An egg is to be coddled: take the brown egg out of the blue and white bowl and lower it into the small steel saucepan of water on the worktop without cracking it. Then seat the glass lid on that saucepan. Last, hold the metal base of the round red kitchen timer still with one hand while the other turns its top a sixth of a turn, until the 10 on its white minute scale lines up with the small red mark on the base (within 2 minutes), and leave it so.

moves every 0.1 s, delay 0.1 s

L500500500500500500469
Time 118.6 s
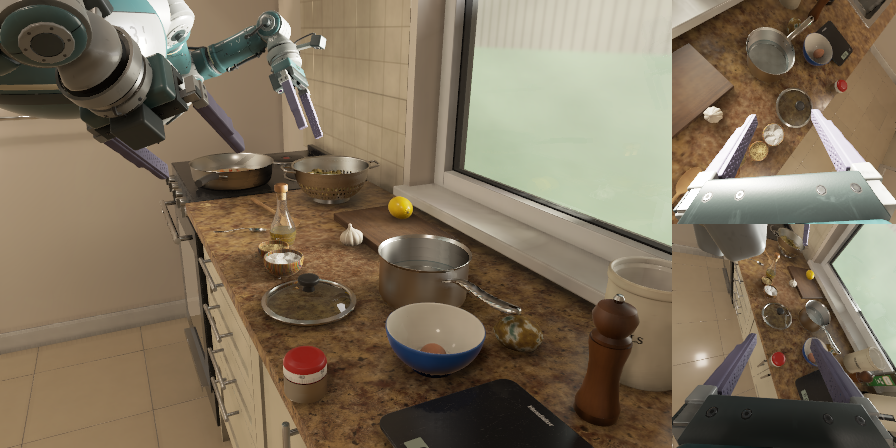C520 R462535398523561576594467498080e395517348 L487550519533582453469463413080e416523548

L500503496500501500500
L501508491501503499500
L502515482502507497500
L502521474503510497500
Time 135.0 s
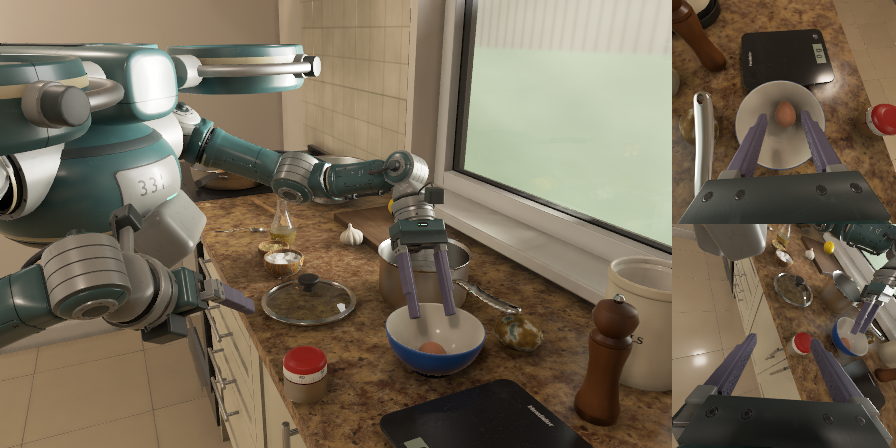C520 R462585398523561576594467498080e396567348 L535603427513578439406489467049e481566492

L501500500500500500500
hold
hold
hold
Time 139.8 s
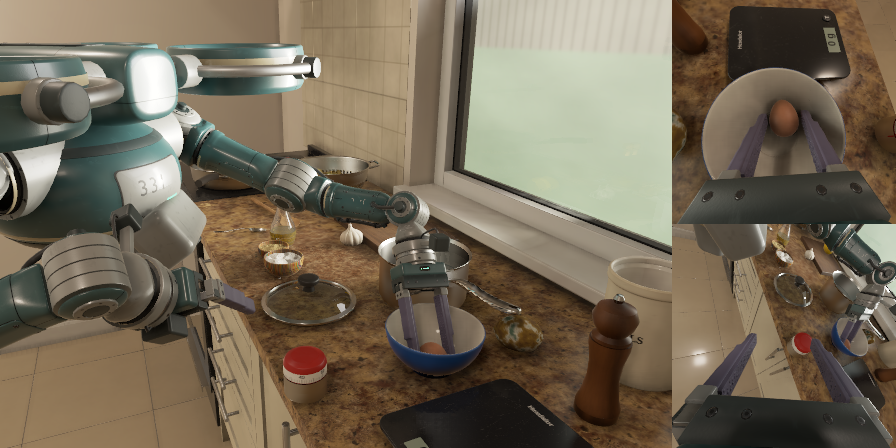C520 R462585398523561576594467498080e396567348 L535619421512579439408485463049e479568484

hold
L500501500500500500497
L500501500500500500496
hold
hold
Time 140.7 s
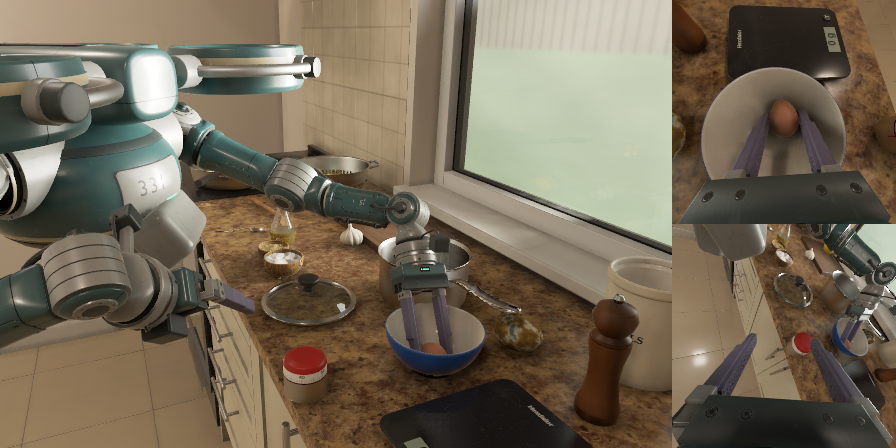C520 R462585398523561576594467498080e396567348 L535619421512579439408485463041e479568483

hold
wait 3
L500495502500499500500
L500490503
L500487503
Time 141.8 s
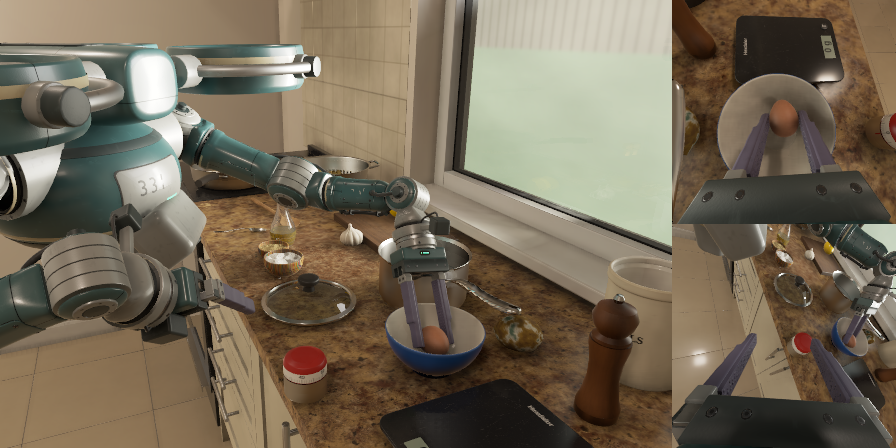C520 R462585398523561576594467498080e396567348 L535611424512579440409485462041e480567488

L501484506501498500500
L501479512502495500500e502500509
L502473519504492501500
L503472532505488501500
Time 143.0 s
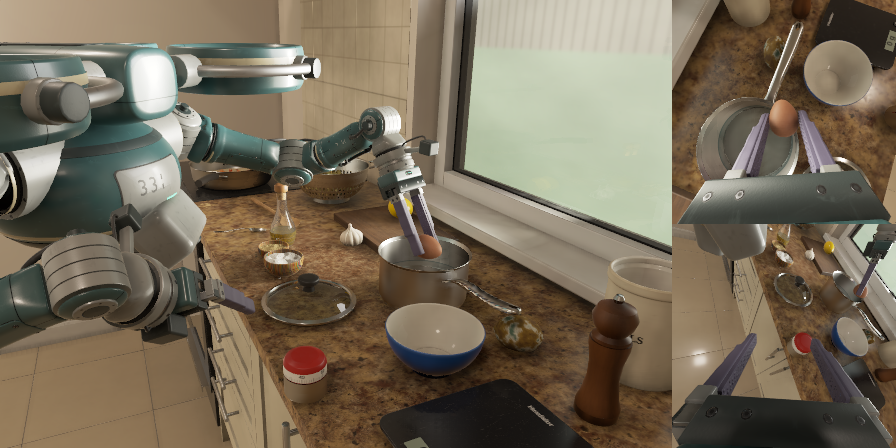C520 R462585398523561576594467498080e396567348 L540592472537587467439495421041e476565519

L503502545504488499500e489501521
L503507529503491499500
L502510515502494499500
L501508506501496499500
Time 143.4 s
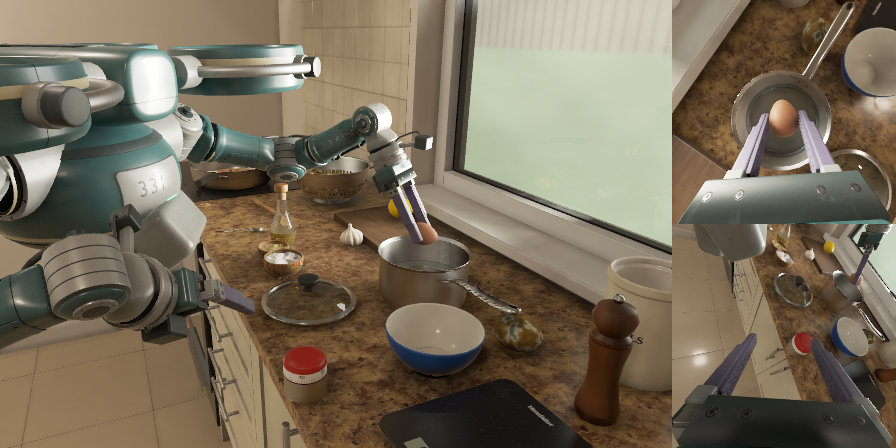C520 R462585398523561576594467498080e396567348 L541595486542588476451500413041e472566526

L500504503
hold
hold
L500500500
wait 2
L501508500
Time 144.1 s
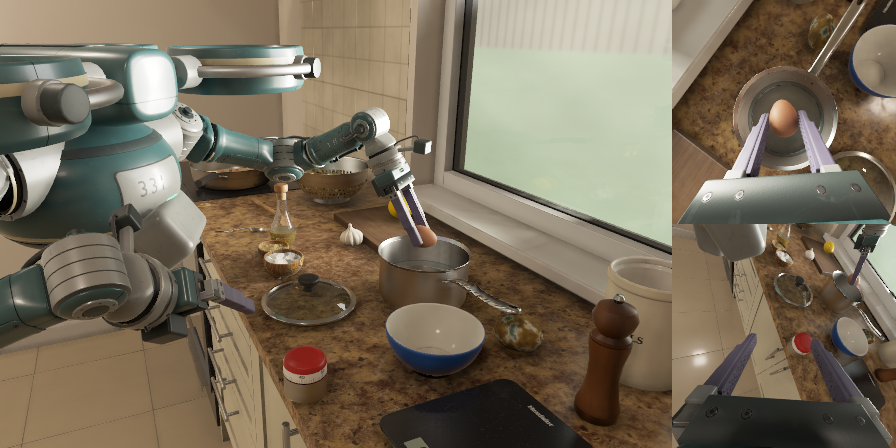C520 R462585398523561576594467498080e396567348 L541596486543587477452500412041e472566527

L503518500
L505530498
L507537496
L508537495
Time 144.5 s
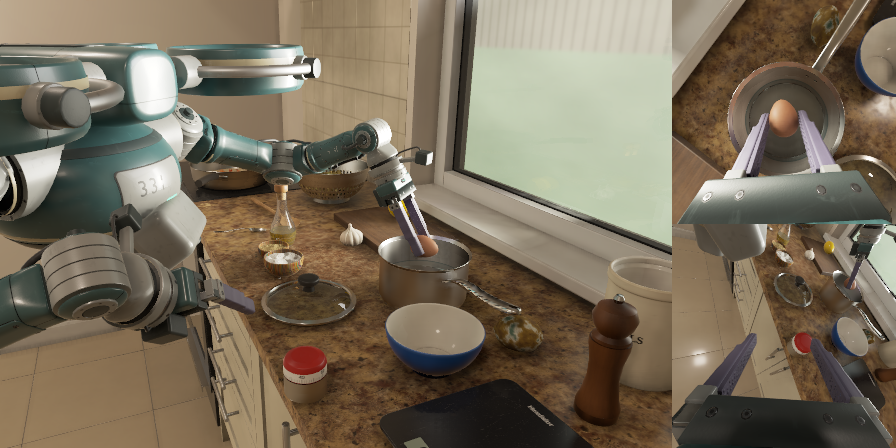C520 R462585398523561576594467498080e396567348 L542605486543588477452500412041e471570525

L507533496
L506524498
L503516498
L503510499
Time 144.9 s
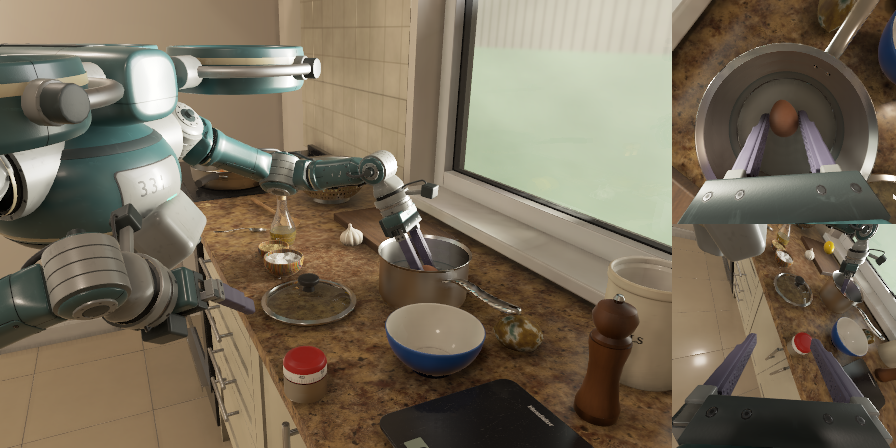C520 R462585398523561576594467498080e396567348 L545617484542588477452500412041e470574523

L502508499500500500514
L501505499
hold
hold
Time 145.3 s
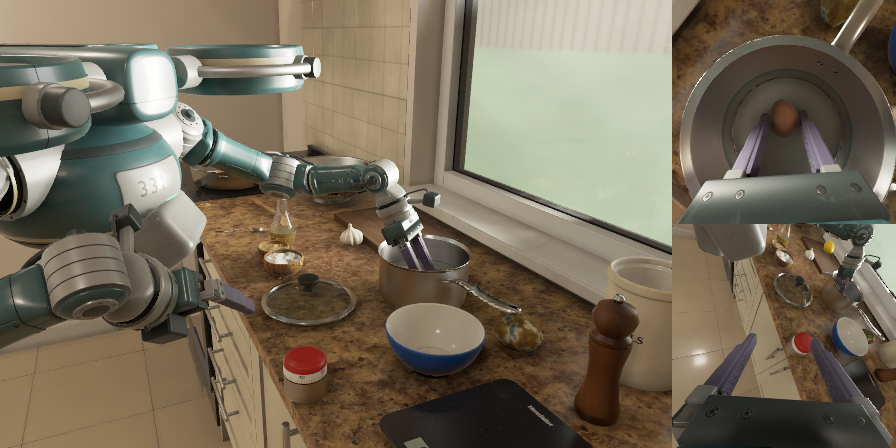C520 R462585398523561576594467498080e396567348 L546620484543587477452500412042e470574522

hold
hold
hold
hold
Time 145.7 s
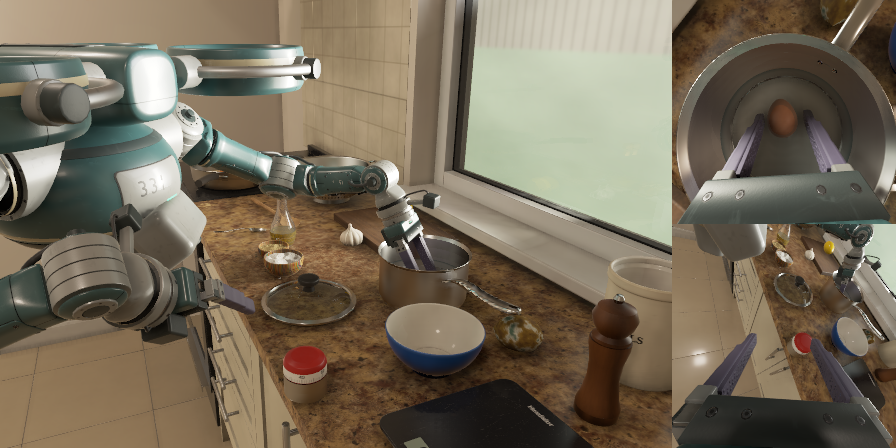C520 R462585398523561576594467498080e396567348 L546620484543587477452500412055e470574522

R500499500 L500498500
R500494500e500493500 L500493500e499494499
R500486500e500485500 L500486500e499487499
R500479500e500480500 L501480500e500480500
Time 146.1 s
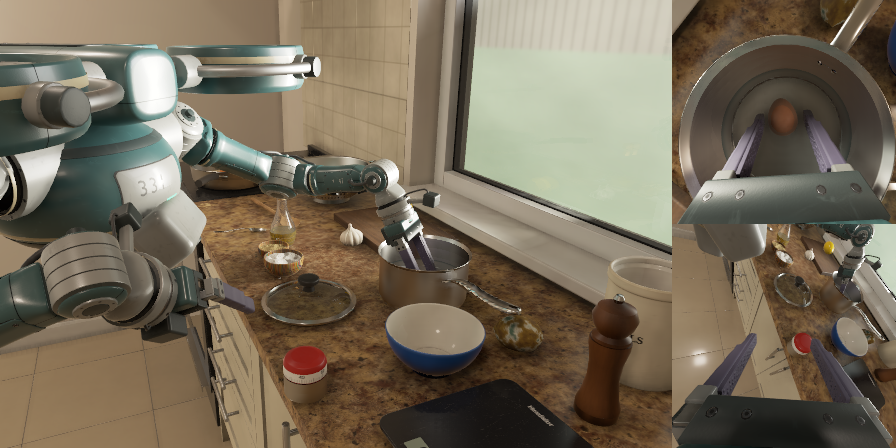C520 R462583398523561576594467498080e396564348 L546618484543587477452500412055e470572521

R500474500e501478500 L500475501e501477501
R500474500e501477500 L500474501e500477501
R500476500e501477500 L500476500e500478500
R500479500e500478500 L500479499e500478500
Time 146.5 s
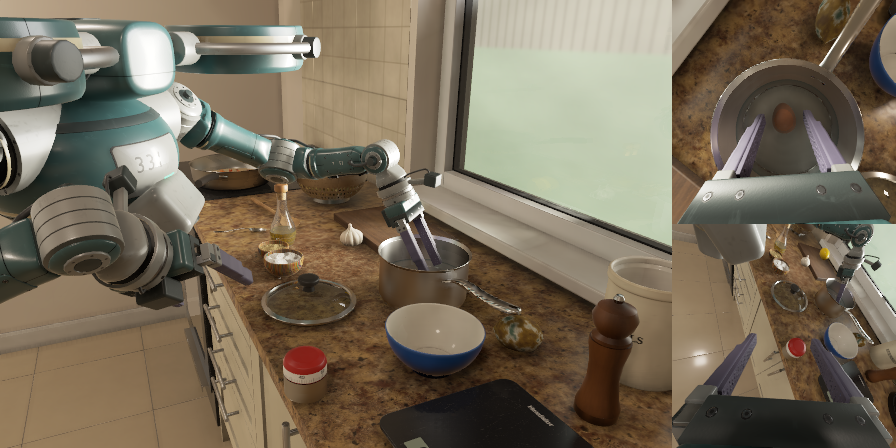C520 R462573398523561576594467498080e396555348 L546608484543587477452500412055e470562522

R500479500e500478500 L500478499e500478500
R500478500e500478500 L500477500e500478500
R500478500e500478500 L500478500e500478500
R500479500e500479500 L500480500e500479500
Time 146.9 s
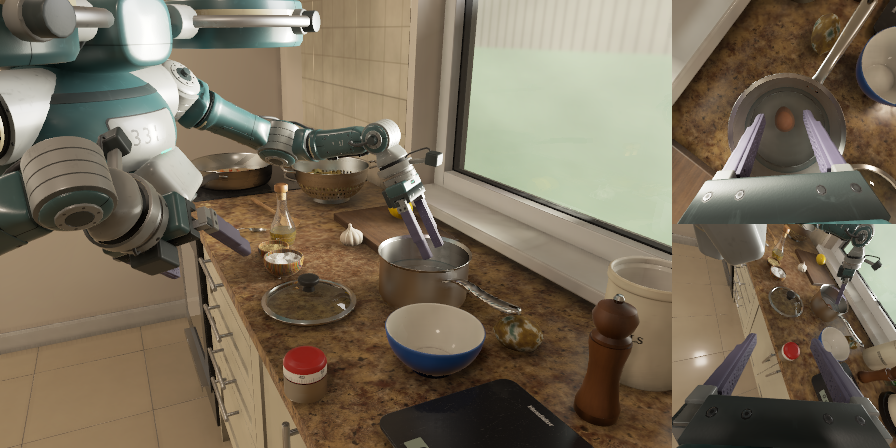C520 R462564398523561576594467498080e396545348 L546598484543587477452500412055e471553522

R500481500e500480500 L500481500e500480500
R500483500e499481500 L500483500e499481500
R500488500e498484501 L500488500e499484499
Re499492501
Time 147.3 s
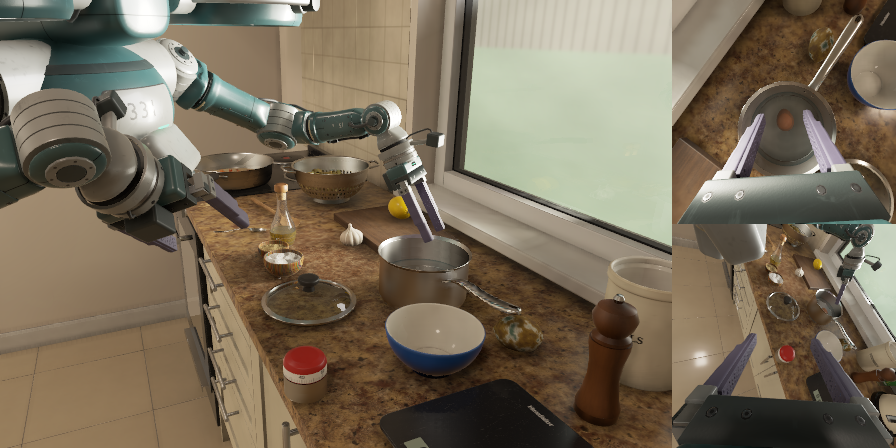C520 R462556398523561576594467498080e396538348 L546591484543588477452500412055e470545522

hold
hold
hold
hold
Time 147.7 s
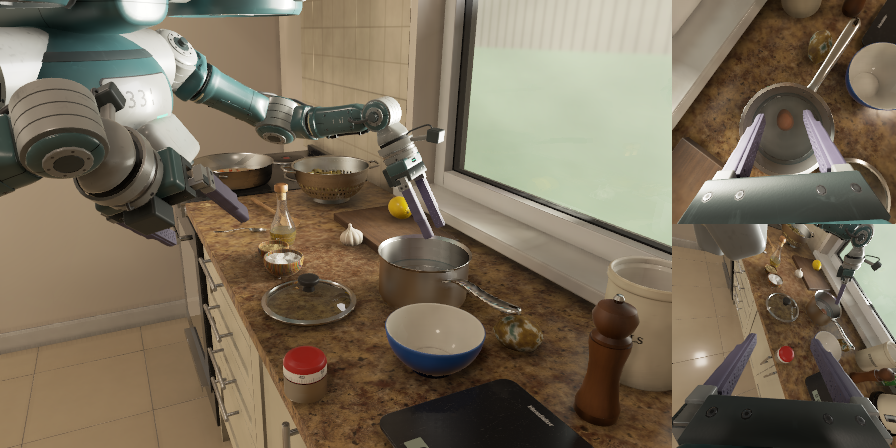C520 R462555398523561576594467498080e396537348 L546590484543588477452500412055e470545521

L492499500500501500500
L482499499499502500500
R500500500 L469501499499504500500
L459502498499505499500
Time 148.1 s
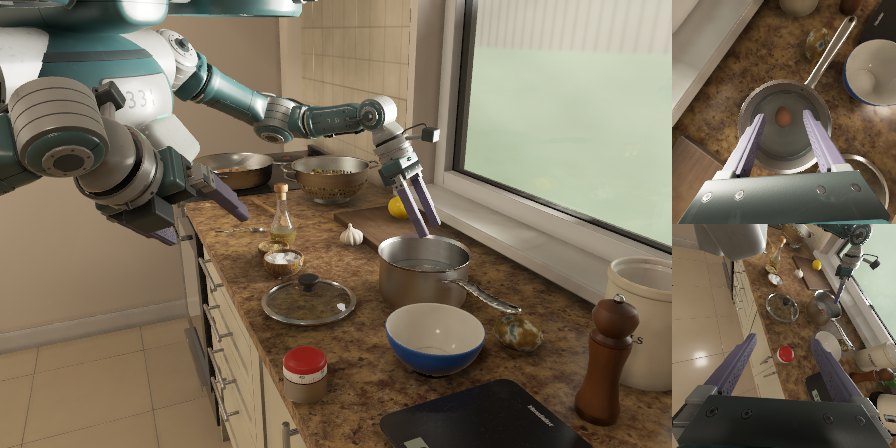C520 R462555398523561576594467498080e396537348 L541590484542587476451500413055e466545527

L450502497499506499500
L445502496499507499500
L443502496499507500500
L443503496499506500500
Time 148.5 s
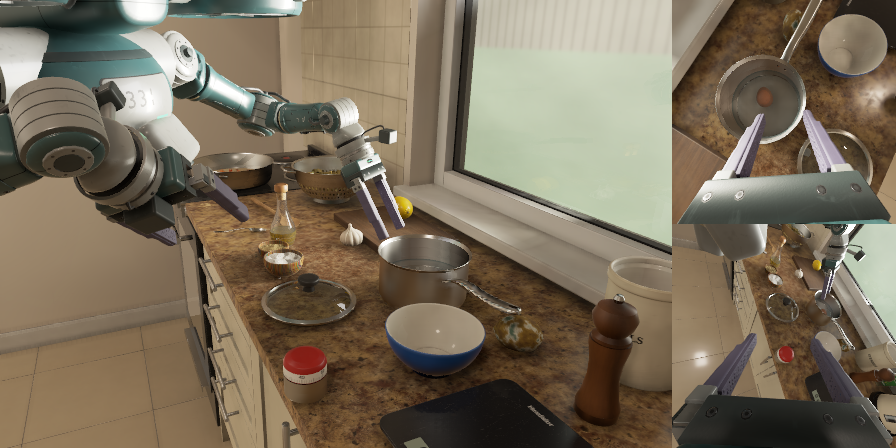C520 R462555398523561576594467498080e396537348 L520591483542586471443500418055e454541541

L443503496499506500500
L444505496499507499500e489457520
L449512494499507500500
L457518493499507500500
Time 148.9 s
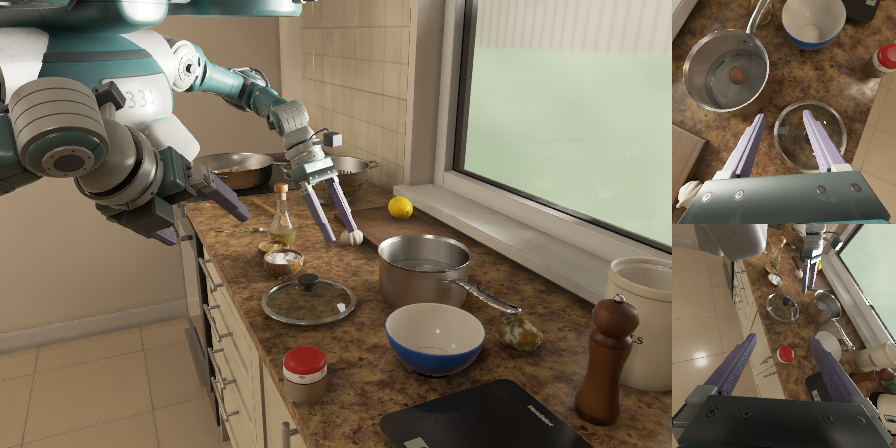C520 R462555398523561576594467498080e396537348 L496593481541585467436501423055e448527550

L470517494499505500500
L480513495499504500500
L490507496
hold
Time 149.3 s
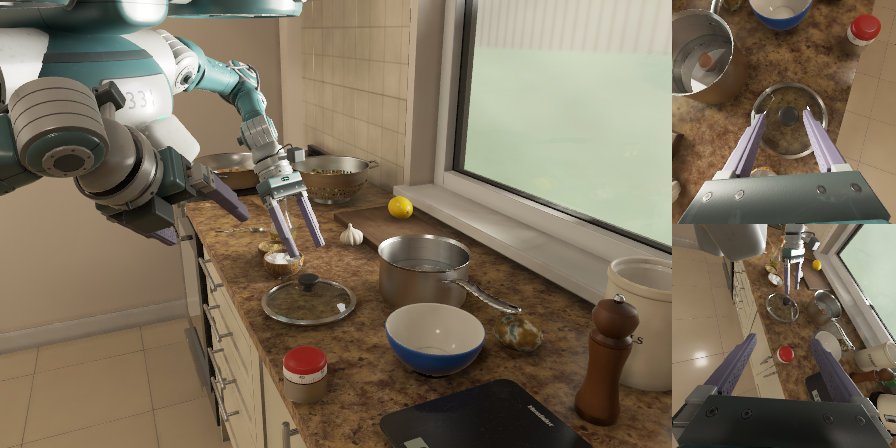C520 R462555398523561576594467498080e396537348 L485599478538585463431500428055e444531550

hold
hold
L500501500
hold
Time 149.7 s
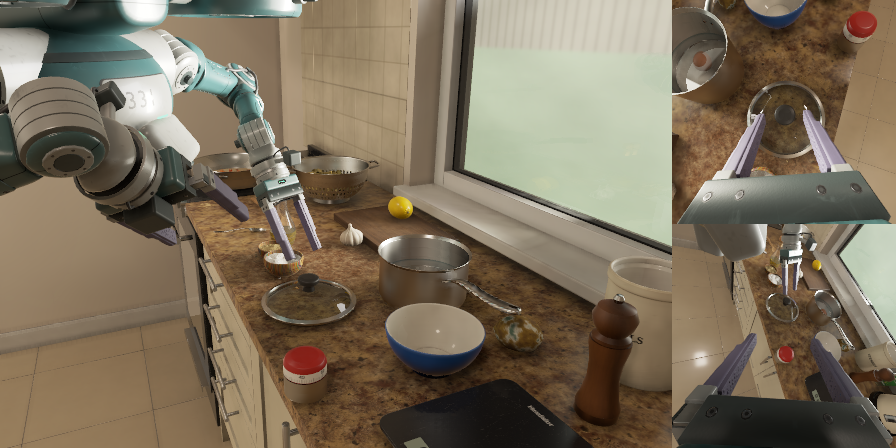C520 R462555398523561576594467498080e396537348 L485599478538585463431499428055e444531550

hold
hold
L502509499
L504519498501500500500
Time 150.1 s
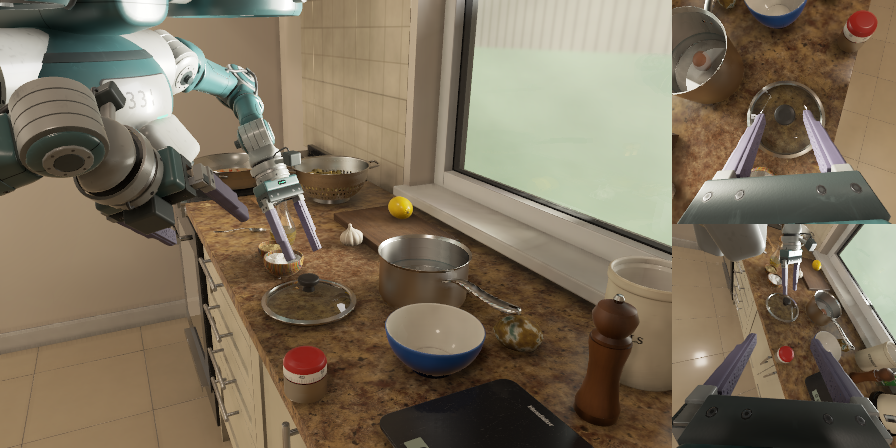C520 R462555398523561576594467498080e396537348 L485600478538585463431500428055e443533550

L505526495
L505527495
L504523495
L503517496
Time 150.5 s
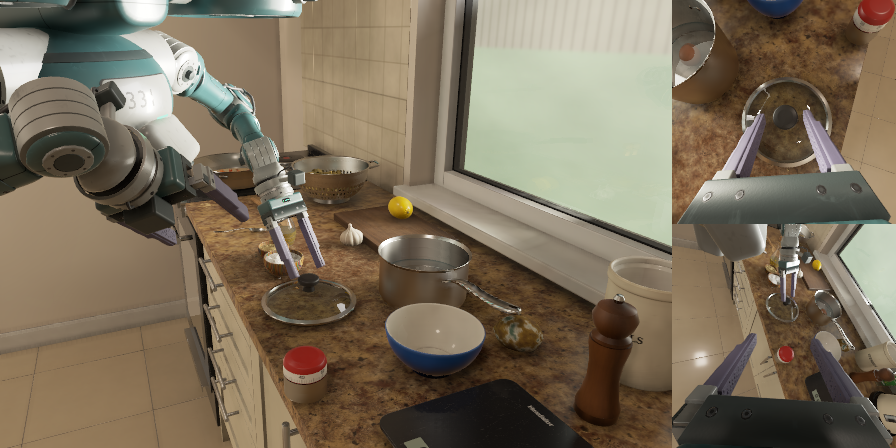C520 R462555398523561576594467498080e396537348 L487611477538585464431500428055e440545546

L502509498
hold
hold
hold
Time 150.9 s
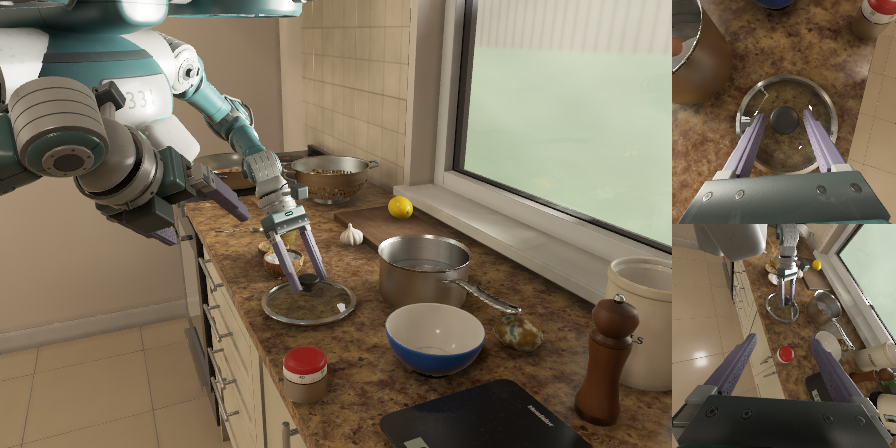C520 R462555398523561576594467498080e396537348 L487614476538585464431500428055e440547544

L500500500500500499460
L500500500500500499460
L499500500500500500460
hold
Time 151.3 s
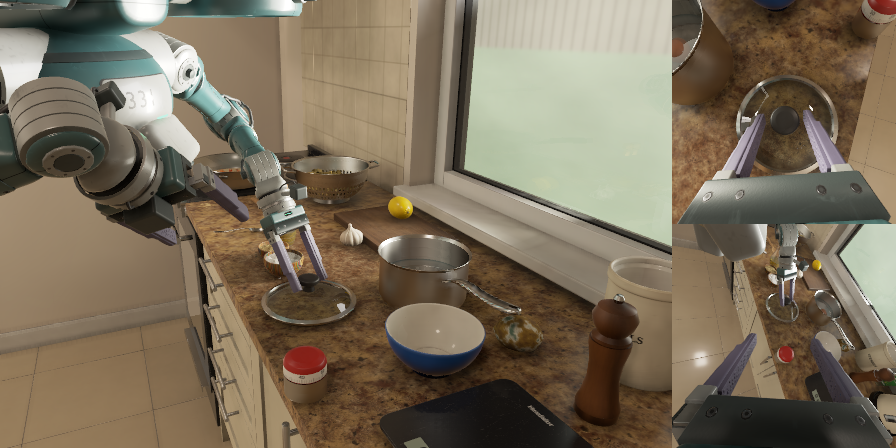C520 R462555398523561576594467498080e396537348 L487614476539585464431501428055e439547544

hold
L500500500500500500460
L501500500500500500490
L501500500500500500490
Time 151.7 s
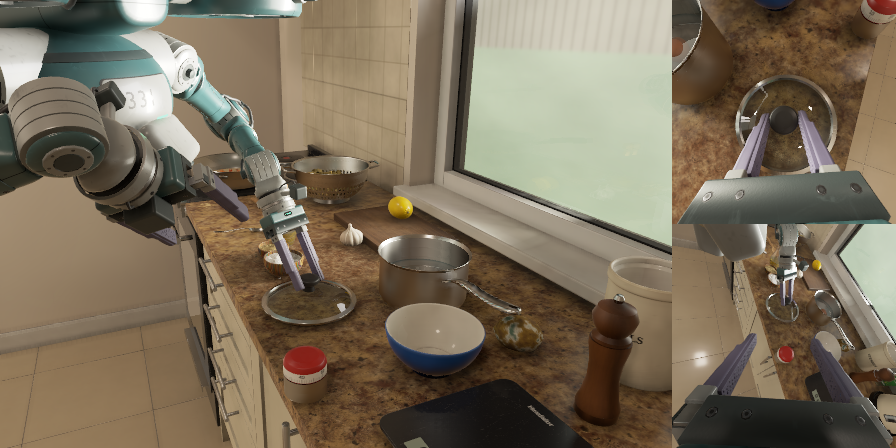C520 R462555398523561576594467498080e396537348 L487614476539585464431500428040e439547545

L500500500500500500490
hold
hold
L500500500
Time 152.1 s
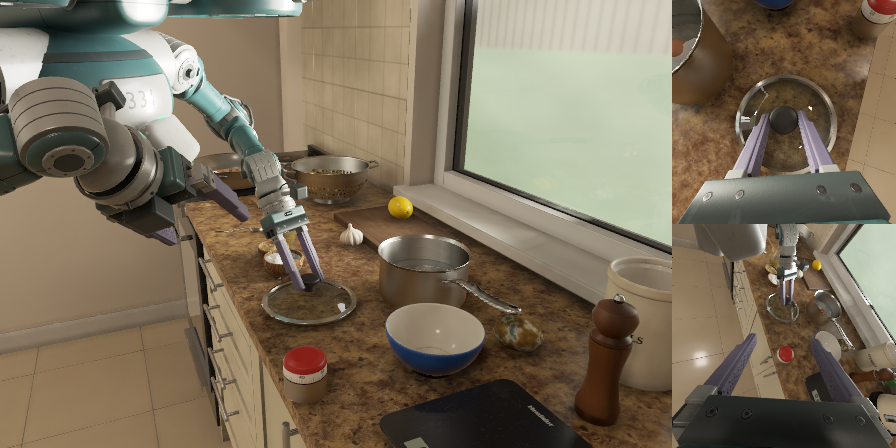C520 R462555398523561576594467498080e396537348 L487614476539585464431500428040e439547545

hold
hold
L500494500
L501486500
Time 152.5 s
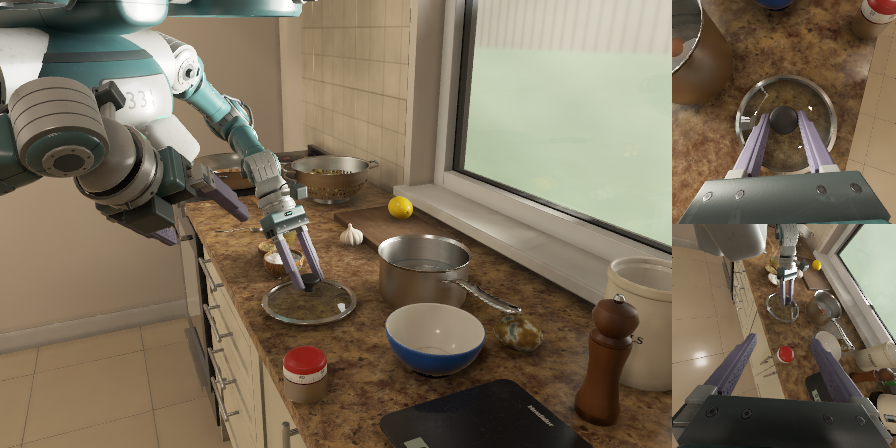C520 R462555398523561576594467498080e396537348 L487614476538585464431500428040e439546545

L503475500
L504467501500499500500e513477508
L509460502500498500500e517472507
L516456502499496500500e518471505
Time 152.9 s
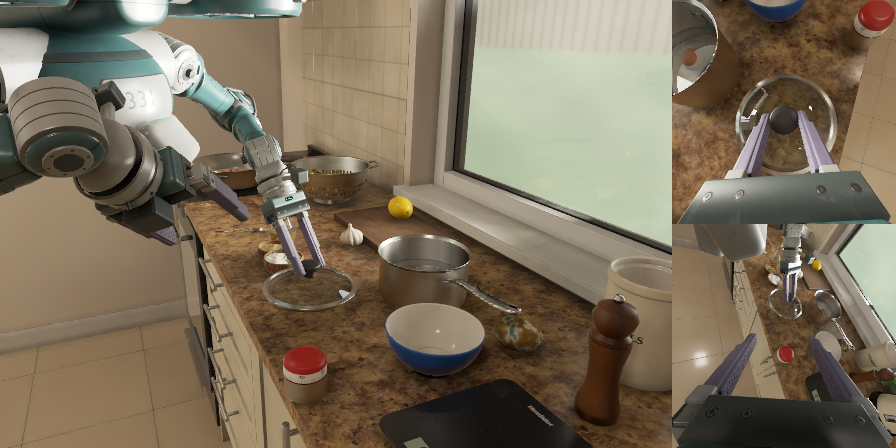C520 R462555398523561576594467498080e396537348 L488603476538585464432500427040e445538548

L524456503499495500500e517475502
L531460505500493500500e515485499
L541474508500492499500e512503493
L548487509500492499500e513517487
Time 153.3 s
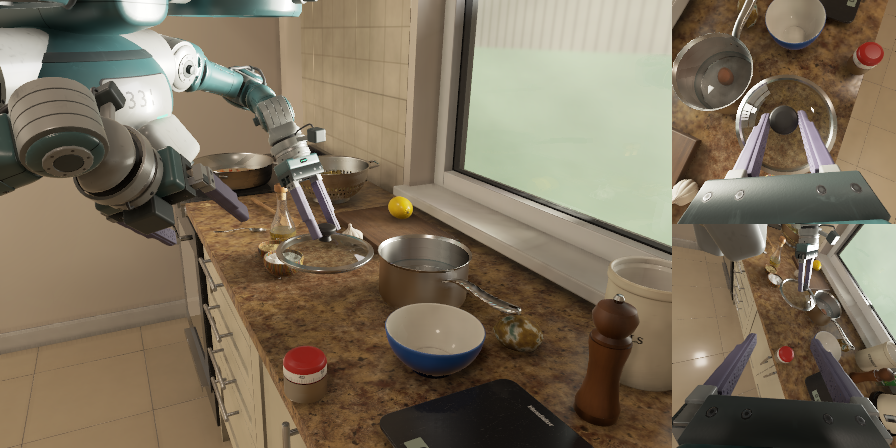C520 R462555398523561576594467498080e396537348 L499586478541585467438500422040e451532547

L551495509500492500500e515523482
L552496508500492499500e518521479
L551497509500493499500
L551497510500493499500
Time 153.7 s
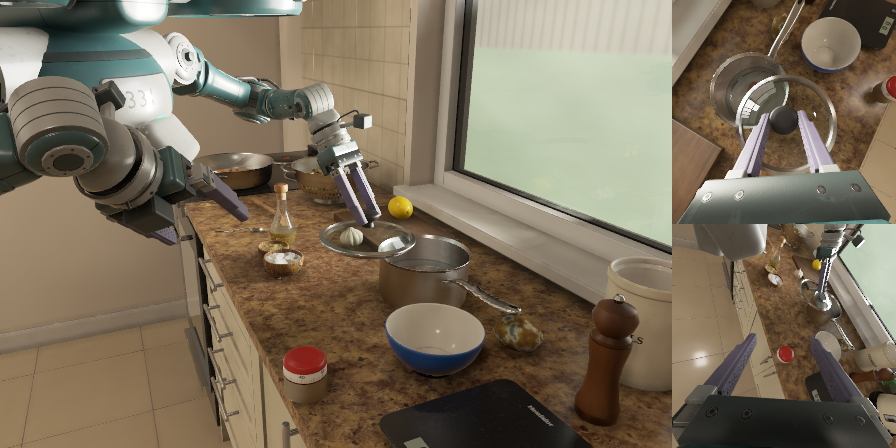C520 R462555398523561576594467498080e396537348 L520584482544585472447500415040e458540538

L547497509500493499500
L541498507500493498500
L531499506500495498500
L520501504500497499500
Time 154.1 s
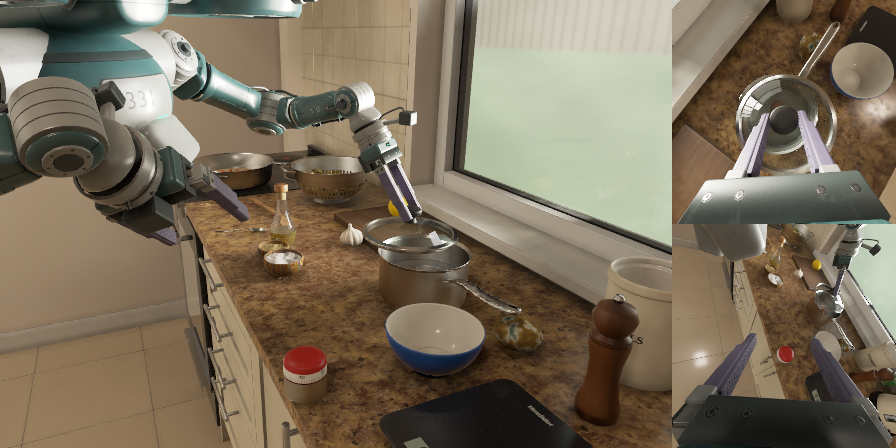C520 R462555398523561576594467498080e396537348 L538583485547585476455499411040e466543530

L511501503
hold
L502499501
hold
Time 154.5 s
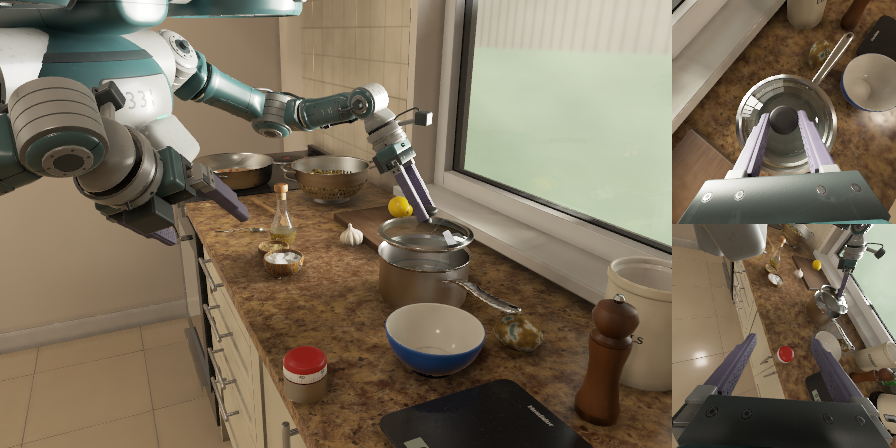C520 R462555398523561576594467498080e396537348 L542583486547585477457499410040e467543528

hold
hold
L500507499501500499500
L500515499
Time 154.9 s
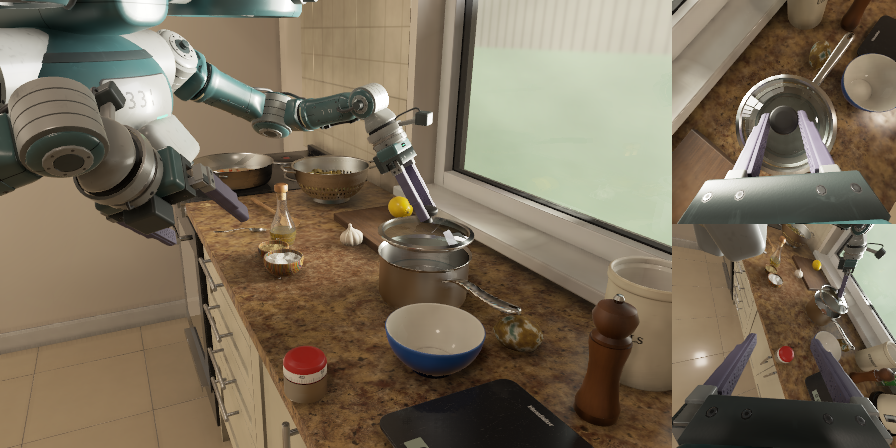C520 R462555398523561576594467498080e396537348 L543583486548585477457500410040e467543528

L499517499
L500514500
L500511500
L500510500500500500516
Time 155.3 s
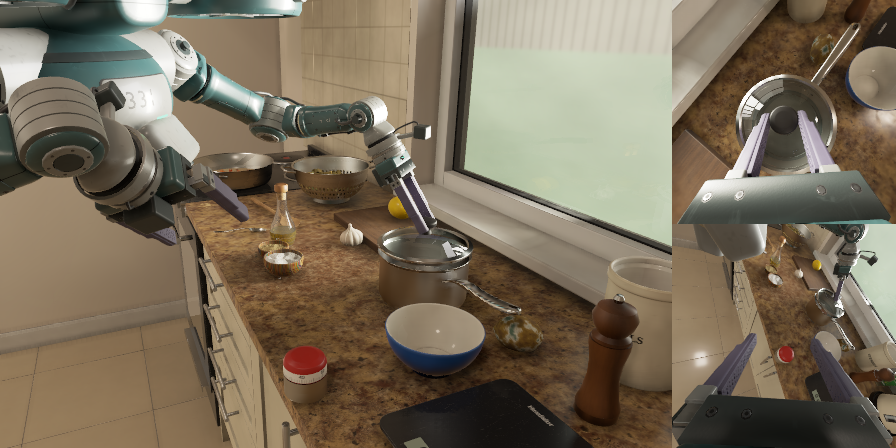C520 R462555398523561576594467498080e396537348 L543590486548585477457501410040e466546527

L500506500
hold
hold
hold
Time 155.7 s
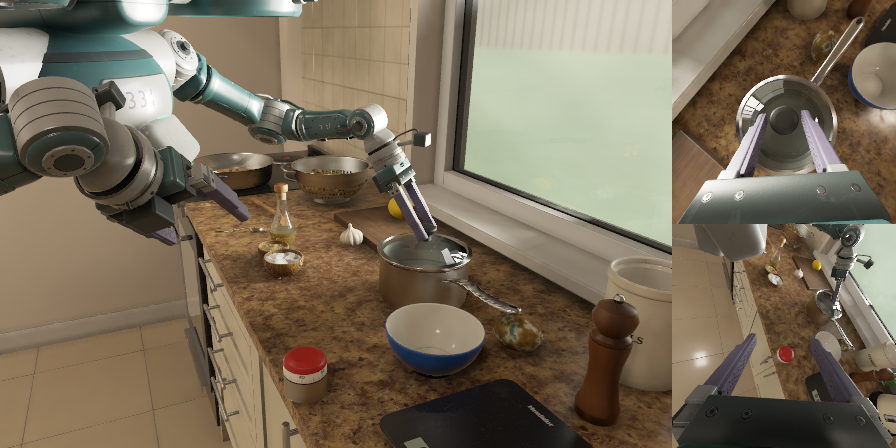C520 R462555398523561576594467498080e396537348 L543592486548585477456501410056e466546527

hold
hold
hold
R503504501499502502493 L498492501500500500520
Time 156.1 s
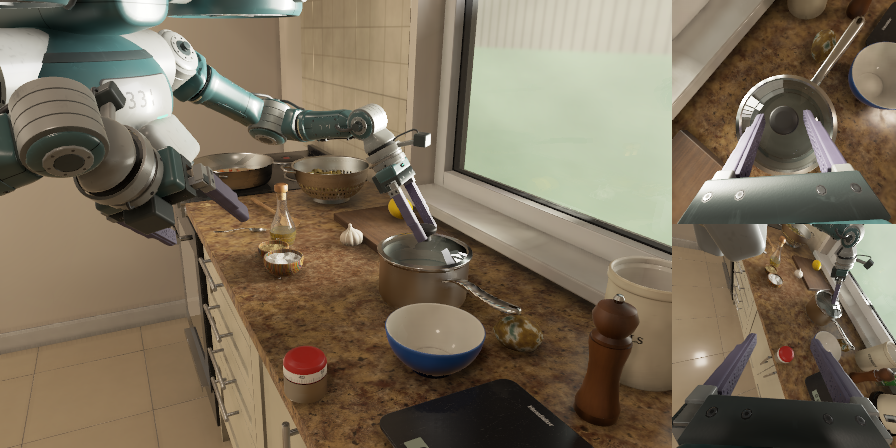C520 R462555398523561576594467498080e396537348 L543592486548585477456501410056e466546527

R506509503498504504500 L494483500
R509515505497506505500 L486475494498504499500
R512520506496508507500 L477473486495508498500
R514523507496510508500 L467484475494512498500
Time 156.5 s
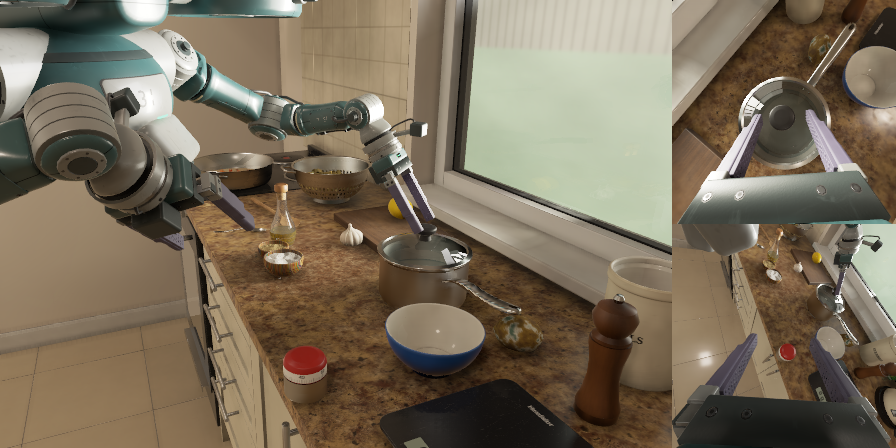C520 R464560399524565572596473493073e398539349 L539585484548584474453500412073e464543532

R515523507496511508500 L461499465493514497500
R514523507495512508500 L459511460492515496500
R515524508495512508500 L459515459491515495500
R515523507496511507500 L460516460491514495500
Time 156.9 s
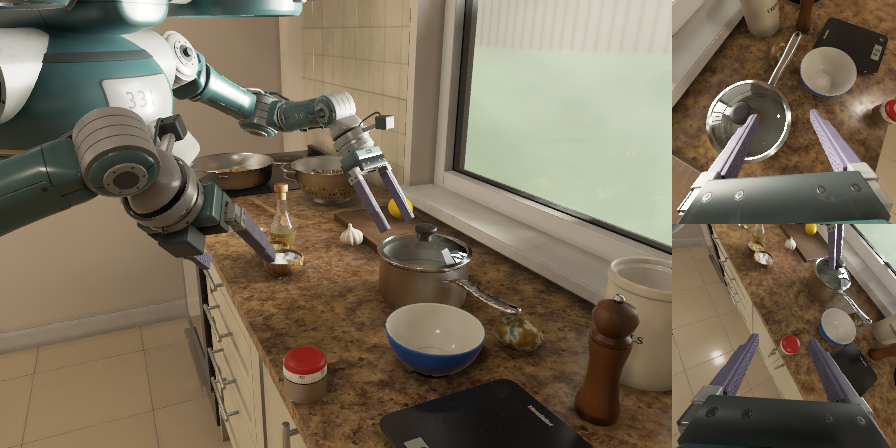C520 R471570402526572564596484479073e403542351 L523585470546578457437494423076e457546536

R515523507496512507500 L458516459491515494500
R514523507496512507500 L458516459491515494500
R514523507496512507500 L460515460491514494500
R514524506495513506500 L459515460491513493500
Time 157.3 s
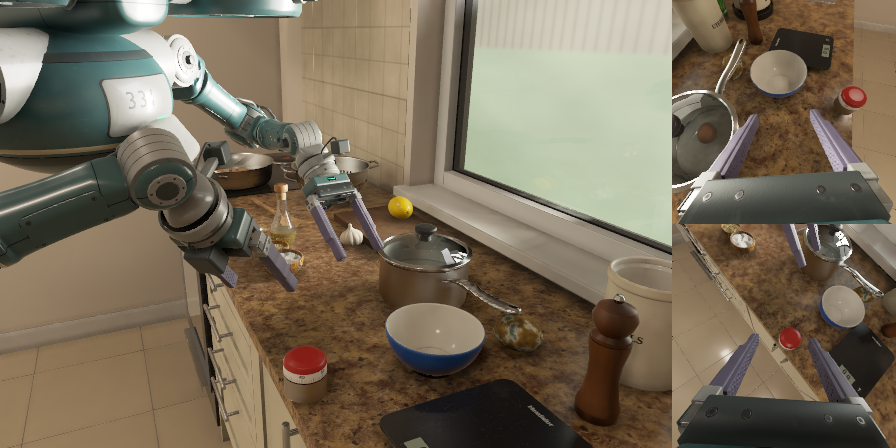C520 R477580406528578555593492463073e409545355 L506591453541567438422492438076e449553535

R514524506495513506500 L460515460491513492500
R513524506496513506500 L461519460491513492500
R513524506496513505500 L466523461491512492500
R511525506496512505500 L475528465491511492500
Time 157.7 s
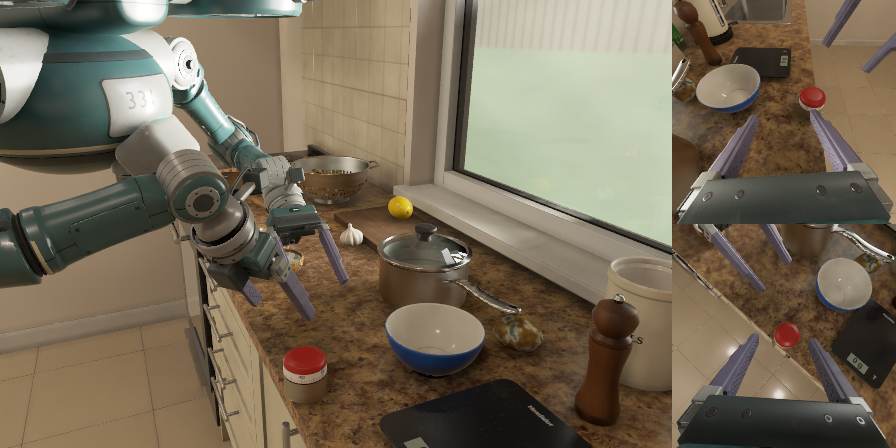C520 R483590408530584545585498447073e415548360 L489599436536554424411495455076e441562529

R509523505497511504500 L485531470492510493500
R507518503498509503500 L495526480494508495500
R503513502498507502500 L500519488496505496500
R502507501 L502511496
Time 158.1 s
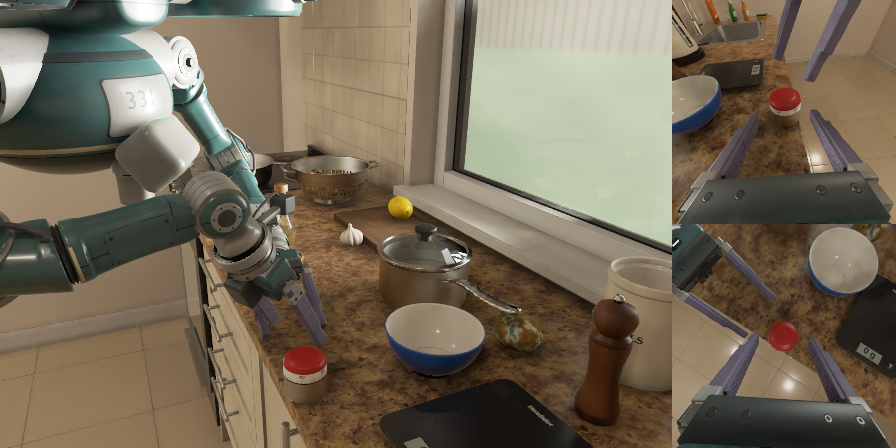C520 R486599410531588537576500435073e417551365 L484610425530542414406499467076e445565523

R500503500 L501504498
R500501500500501500500
L501500500
L500500500500501500500
